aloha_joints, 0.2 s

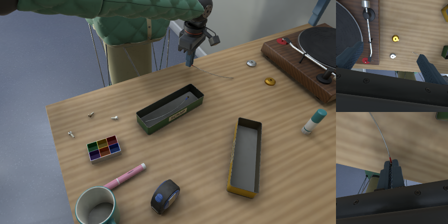R joints 112 13 -105 129 -79 69 73, 443 126 41, 0 0 -100, 62 -79 0, 4. L joints 139 66 -119 112 112 -98 42, 645 422 278, 0 0 -100, 0 -100 0, 110. Torso joints 464. Camera 1044 -185 576, -59 23 -78, 33 94 3
[2.418, 1.153, -2.082, 1.951, 1.962, -1.710, 0.740, 1.00, 1.954, 0.223, -1.837, 2.249, -1.382, 1.209, 1.277, 0.03, 0.464]

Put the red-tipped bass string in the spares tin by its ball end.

[2.418, 1.153, -2.082, 1.951, 1.962, -1.709, 0.739, 1.00, 1.988, 0.257, -1.780, 2.216, -1.298, 1.262, 1.148, 0.00, 0.464]
